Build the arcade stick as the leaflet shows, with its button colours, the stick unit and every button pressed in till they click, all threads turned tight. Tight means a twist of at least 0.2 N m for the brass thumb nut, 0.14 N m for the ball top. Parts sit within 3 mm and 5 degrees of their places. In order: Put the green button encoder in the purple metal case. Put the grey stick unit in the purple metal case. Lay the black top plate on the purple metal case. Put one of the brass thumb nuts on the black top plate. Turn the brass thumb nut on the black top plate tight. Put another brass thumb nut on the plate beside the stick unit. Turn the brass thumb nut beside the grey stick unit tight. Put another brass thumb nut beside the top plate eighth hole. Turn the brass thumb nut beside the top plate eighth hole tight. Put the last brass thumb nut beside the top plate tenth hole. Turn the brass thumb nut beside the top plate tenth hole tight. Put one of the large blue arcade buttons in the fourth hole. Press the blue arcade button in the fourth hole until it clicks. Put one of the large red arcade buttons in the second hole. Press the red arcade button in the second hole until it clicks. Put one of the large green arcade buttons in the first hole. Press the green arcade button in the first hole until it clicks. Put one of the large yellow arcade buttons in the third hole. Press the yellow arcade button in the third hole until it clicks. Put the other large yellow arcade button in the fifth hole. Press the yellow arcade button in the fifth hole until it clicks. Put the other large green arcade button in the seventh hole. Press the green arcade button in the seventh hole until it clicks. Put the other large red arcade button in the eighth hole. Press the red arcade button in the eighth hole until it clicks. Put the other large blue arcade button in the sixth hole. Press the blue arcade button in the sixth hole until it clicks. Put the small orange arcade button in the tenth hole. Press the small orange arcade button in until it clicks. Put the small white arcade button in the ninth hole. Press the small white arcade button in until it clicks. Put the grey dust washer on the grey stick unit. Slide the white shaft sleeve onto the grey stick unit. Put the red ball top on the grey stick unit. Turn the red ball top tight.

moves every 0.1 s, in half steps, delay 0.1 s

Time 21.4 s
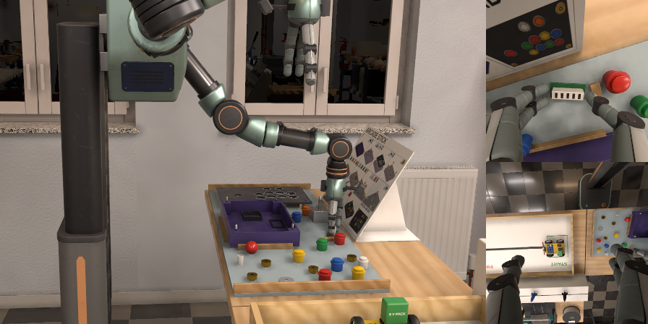C513 R528527550500600500488500599126t500425646i512574647m488574647e470497503 L569651699500600500477500403055t500537646i512465647m488465647e492573696

L500498516
L499498507
L499504498
L496508493
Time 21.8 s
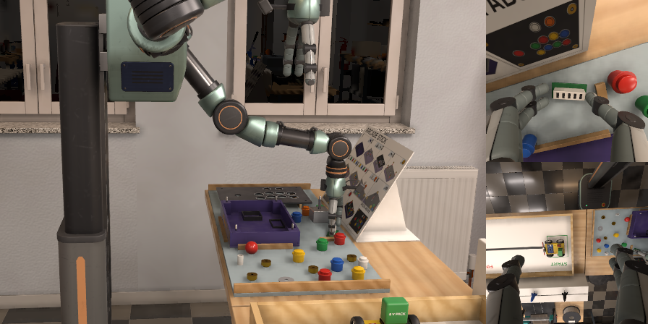C513 R528527550500600500488500599126t500425646i512574647m488574647e470497503 L569651701500600500477500403055t500537646i512465647m488465647e492573698

hold
hold
hold
L496500502
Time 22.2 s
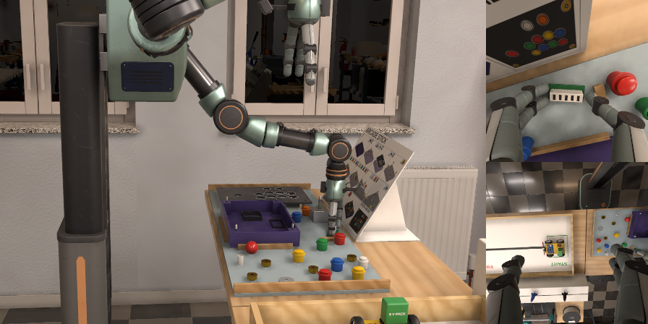C513 R528527550500600500488500599126t500425646i512574647m488574647e470497503 L569653700500600500477500403055t500537646i512465647m488465647e492573697

Lt500496500i500504500m500504500
Lt500495500i500505500m500505500
Lt500495500i500505500m500505500
Lt500495500i500505500m500505500
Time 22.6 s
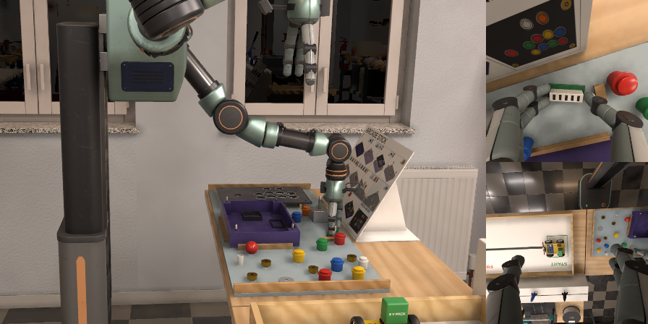C513 R528527550500600500488500599126t500425646i512574647m488574647e470497503 L569653700500600500477500403049t500534646i512468647m488468647e492573697

Lt500495500i500505500m500505500
Lt500498500i500501500m500501500
Lt500494498i500504499m500504499
Lt500489497i500508498m500508498
Lt500486496i500510497m500510497
Lm500510498
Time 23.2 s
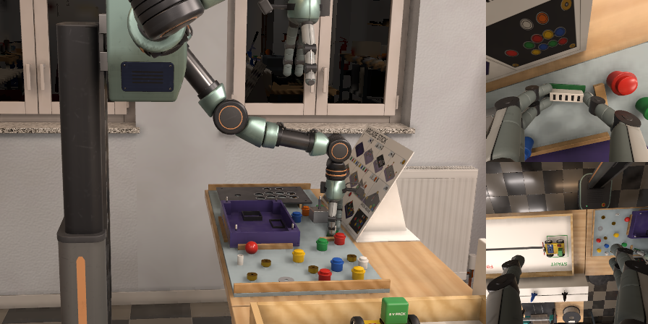C513 R528527550500600500488500599126t500425646i512574647m488574647e470497503 L569653700500600500477500403044t500531645i512470647m488470647e492573697

Lt500486497i500511498m500511498
Lm500510498
hold
L496494502500502500500
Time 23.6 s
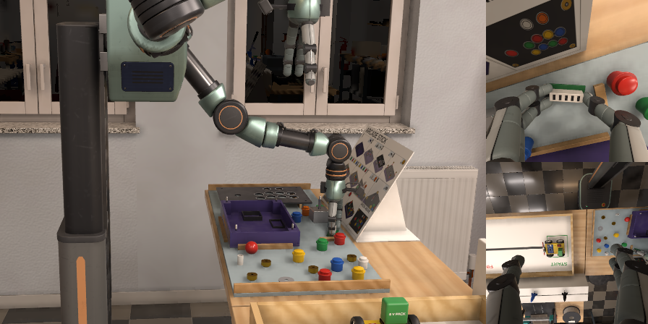C513 R528527550500600500488500599126t500425646i512574647m488574647e470497503 L569653700500600500477500403043t500530645i512470646m488471646e492573697

L491478505500516500500
L481462506498536501500
L464456513498566501500
L448460517500594500500
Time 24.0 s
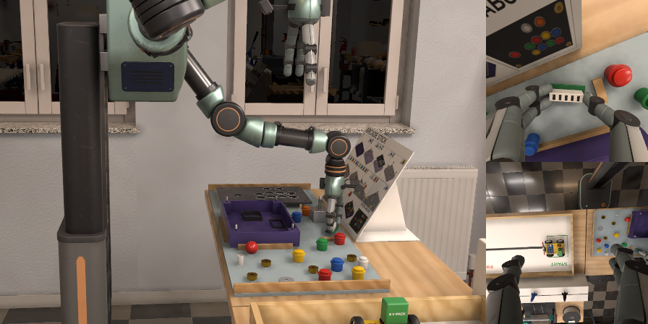C513 R528527550500600500488500599126t500425646i512574647m488574647e470497503 L568649701500600500465500406043t500530645i512470647m488471646e489575697

L441466521500610500500
L441472521500614500500
L443476520501612502500
L442478518501614502500
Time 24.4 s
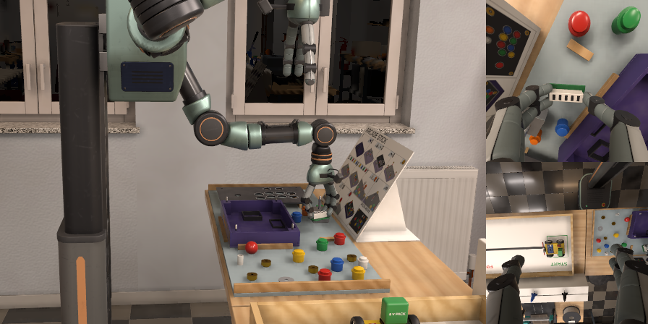C513 R527527550500600500488500599126t500425646i512574647m488574647e470497503 L557642704501600500413501451043t500530645i512470647m488471646e477582697

L443482520500612500500
L443488520500614500500
L441492521501614502500
L443496520501614502500
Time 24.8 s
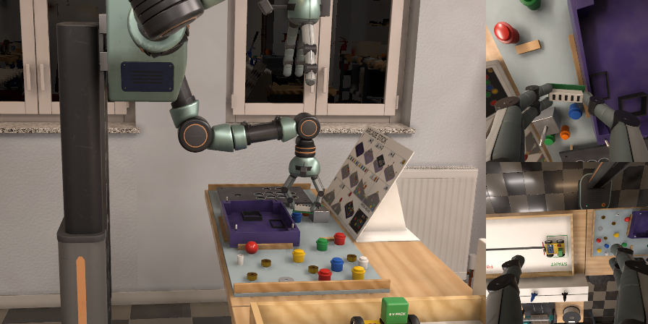C513 R528527550500600500488500599126t500425646i512574647m488574647e470497504 L546639708501600500404501528043t500530645i512470647m488471646e466586698

L441500521500614500500
L444506519498610501500
L451522518499596503500
L462538514500576500500
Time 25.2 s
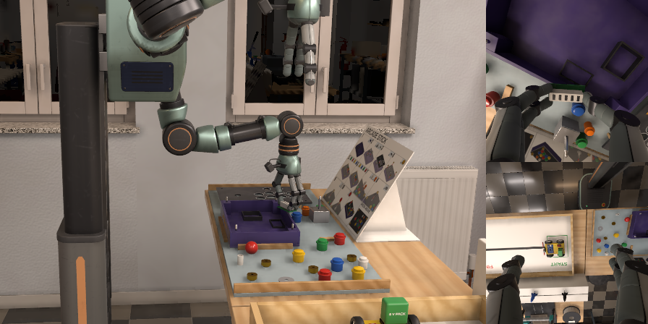C513 R528527550500600500488500599126t500425646i512574647m488574647e470497504 L534639712500600500453500588043t500530645i512470647m488471646e455589702

L475544509500548500500
L489536504
L496522502
hold
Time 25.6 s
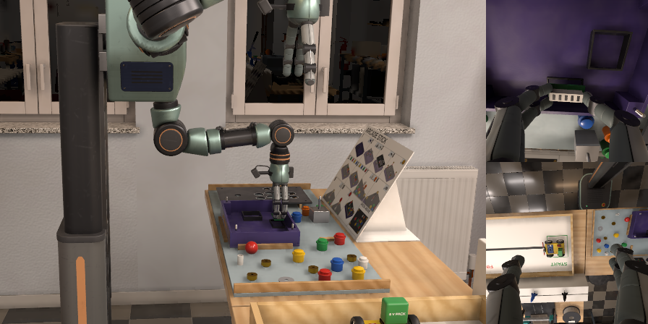C513 R527527550500600500488500599126t500425646i512574647m488574647e470497504 L529646713500600500488500599043t500530645i512470647m488471646e450589703

hold
hold
hold
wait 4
L496502497508500489500
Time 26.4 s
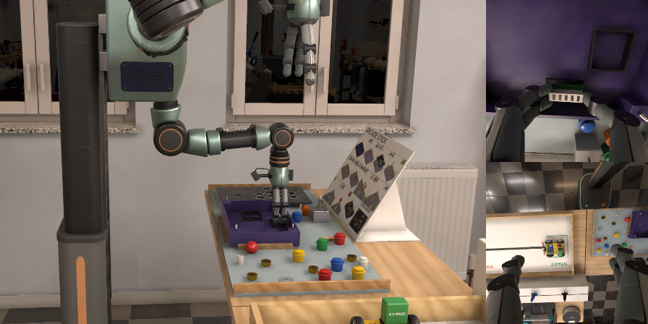C513 R528527550500600500488500599126t500425646i512574647m488574647e470497504 L529648713500600500487500599043t500530645i512470647m488471646e450589703

L494506494515498478500
L492508493513498479500
L494506497508498486500
hold
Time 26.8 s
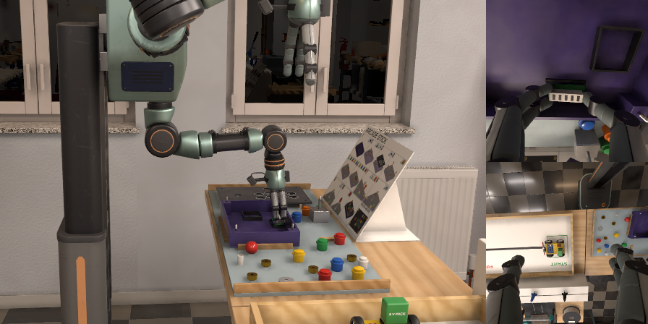C513 R528527550500600500488500599126t500425646i512574647m488574647e470497504 L529649712510599507486495599043t500530645i512470647m488471646e444590698

L498502501501500497500
L497500499
L494500497498500501500
L495500498493500508500
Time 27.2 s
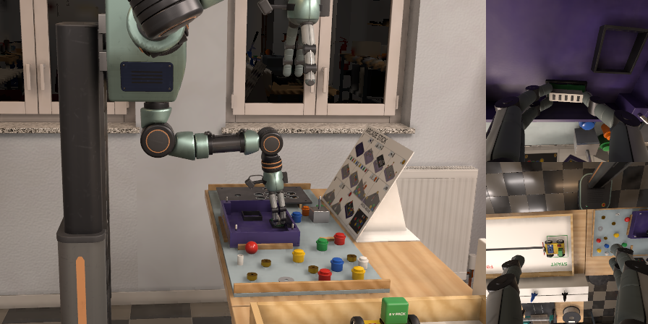C513 R528528550500600500488500599126t500425646i512574647m488574647e470496504 L528650712513599508486493599043t500530645i512470647m488471646e442590697

L499500503488500516500
L504502503487500518500
L505504504491500516500
L502504504494500510500
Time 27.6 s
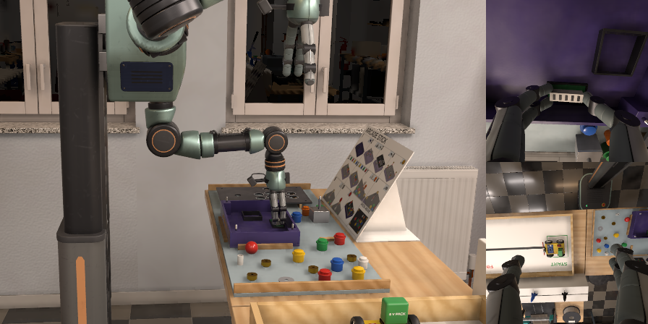C513 R527527550500600500488500599126t500425646i512574647m488574647e470497504 L528650712504600503486498599043t500530646i512471647m488471646e447590700

L499504503
hold
hold
hold
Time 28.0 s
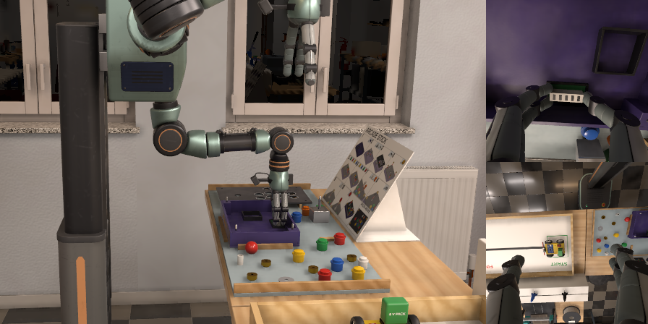C513 R528527550500600500488500599126t500425646i512574647m488574647e470497504 L529651712500600500486500599043t500531646i512471647m488471646e450589702

hold
L498500501t500490497i500508498m500507498
L498498501t500497500i500503500m500502500
Lt500501500i500499500m500499500
L498492501t500502500i500498500m500498500
L498476501t500503500i500496500m500497500
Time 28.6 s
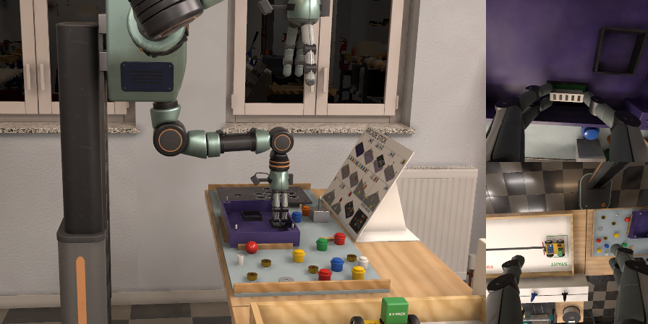C513 R528527550500600500488500599126t500425646i512574647m488574647e470497504 L529651712500600500486500599045t500532646i512470647m488470646e450589702

L502456504500494500500t500504500i500496500m500496500
L519440514500470500500t500511500i500488500m500488500
L540436526500442500500t500516500i500484500m500483500
L561446537500416500500
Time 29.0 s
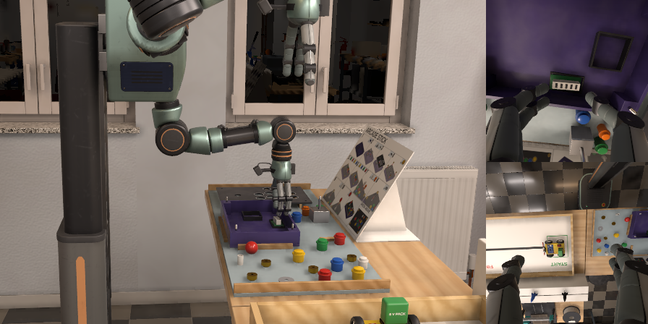C513 R527527550500600500488500599126t500425646i512574647m488574647e470497504 L531641714500600500473500596060t500540646i512462647m488463647e452589703

L573460542500398500500
L580470545500390500500
L579474543499388498500
L576478543499392498500
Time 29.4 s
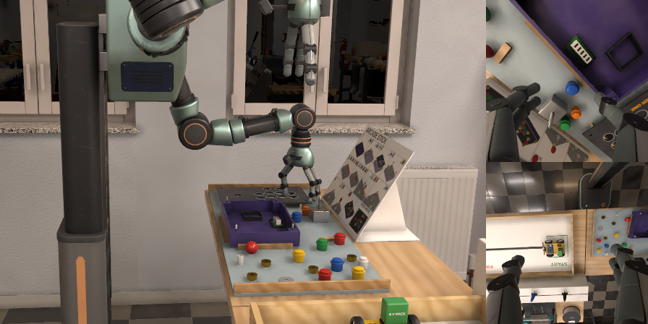C513 R528527550500600500488500599126t500425646i512574647m488574647e470497504 L547634722500600500417500555082t500550646i512452647m488452646e466585710

L568486540499400498500
L555492534500416500500
L541496525502438499500
L523498512502464499500
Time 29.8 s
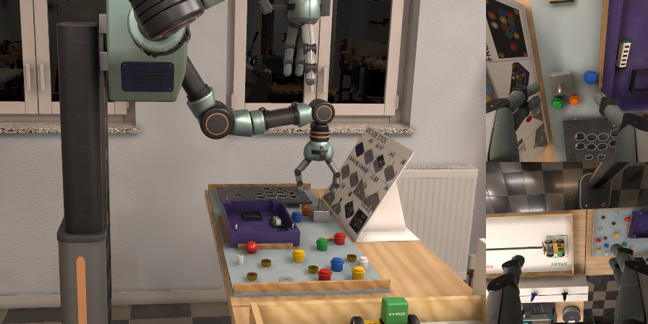C513 R528527550500600500488500599126t500425646i512574647m488574647e470497503 L560631729499600500400499493082t500550646i512452647m488451646e481578715

L506498506
L496498502499498498500
hold
hold
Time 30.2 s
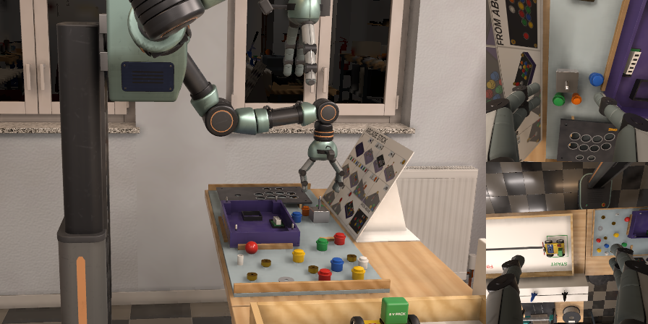C513 R528527550500600500488500599126t500425646i512574647m488574647e470497503 L562631730500600500401500483082t500550646i512452647m488451646e484576716

hold
hold
L498516501t500490500i500508500m500509500
L496534500500498500500t500487500i500512500m500512500
L496552500i500512500m500512500
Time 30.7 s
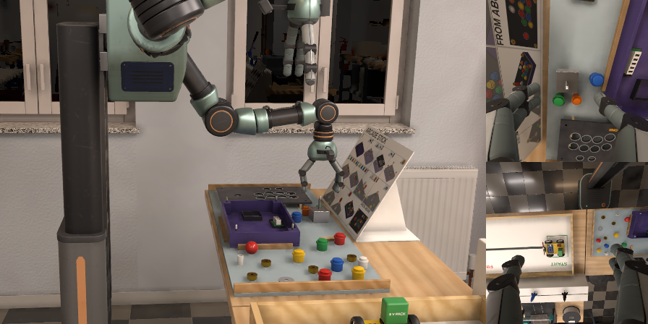C513 R528527550500600500488500599126t500425646i512574647m488574647e470497503 L562632731500600500401500483079t500549646i512452647m488452646e484577716

L496560502500498500500t500492500i500512500m500512500
L498560501t500489500i500512500m500512500
L498550501t500495499i500503500m500503500
L498534501t500483496i500512498m500512498
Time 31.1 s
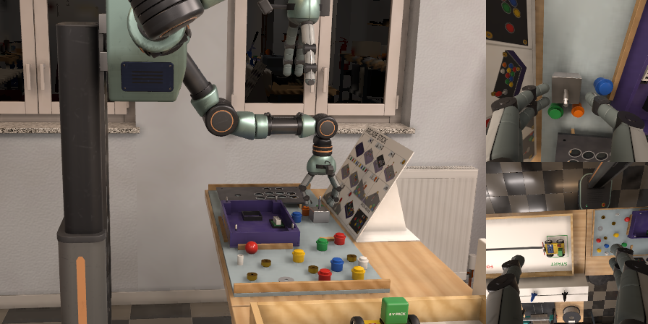C513 R528527550500600500488500599126t500425646i512574647m488574647e470497503 L562644730500600500402500482051t500535646i512467647m488467647e484576715

L496520500t500496499i500503499m500502499
L496508502t500483496i500514497m500514497
Lt500470489i500524493m500524493
L496506502t500463484i500530490m500530490
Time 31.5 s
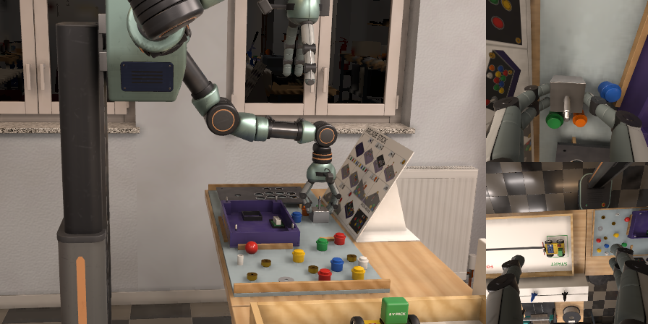C513 R527527550500600500488500599126t500425646i512574647m488574647e470497504 L562648730500600500402500482045t500532645i512469646m488469646e485576715

Lm500529491
Lt500465485
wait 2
L496482500
L489458501
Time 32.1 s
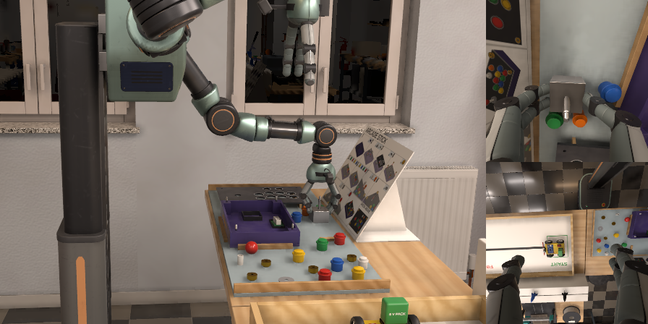C513 R527527550500600500488500599126t500425646i512574647m488574647e470497503 L562648730500600500402500482043t500530645i512470646m488470646e485576715

L466438500500502500500
L433432498
L400442493500504500500
L380454493
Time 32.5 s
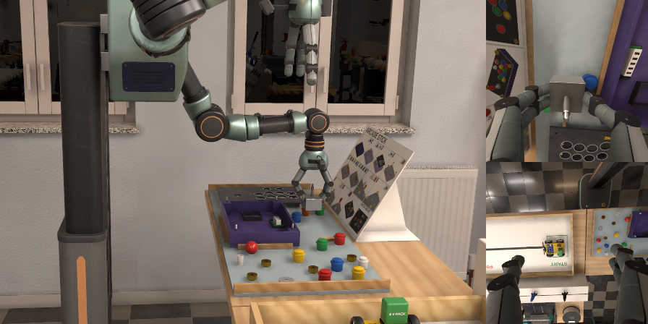C513 R528527550499600500488500599126t500425646i512574647m488574647e470497504 L554637730500600500402500483043t500530645i512470646m488470646e477580716

L368472493498504501500
L365482492498504501500
L376496491499506503500
L386508492
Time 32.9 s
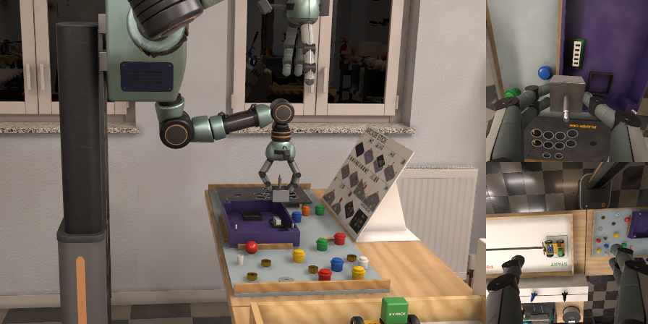C513 R527527550500600500488500599126t500425646i512574647m488574647e470497503 L528632728501600500401501486043t500530645i512470646m488470646e452587720

L408526494
L432538497498502501500
L462540498
L482534501
